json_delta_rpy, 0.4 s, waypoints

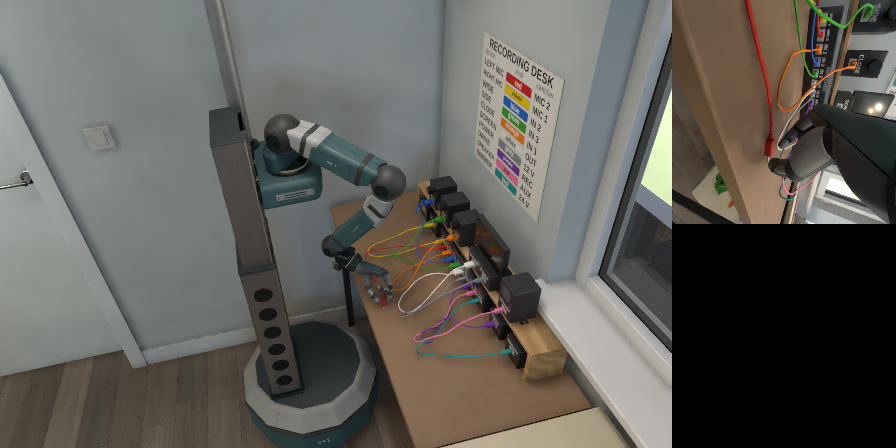R 277 -216 26, 6 -75 -66, 100 8 0, 9, tips 15 31 124, 16 66 125, 6 43 73. Base. Camera -13 -1339 1219, 12 79 -60, 97 -21 -9

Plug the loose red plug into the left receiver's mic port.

{"arm": {"position": {"x": -2.9, "y": 21.4, "z": 15.2}, "rotation": {"roll": -3.2, "pitch": -0.1, "yaw": 4.4}, "grip": 0.13, "thumb": {"thumb_x": 0.0, "thumb_y": -4.0, "thumb_z": 1.0}, "index": {"index_x": 0.0, "index_y": 0.0, "index_z": 1.0}, "middle": {"middle_x": 0.0, "middle_y": 0.4, "middle_z": 1.1}}}
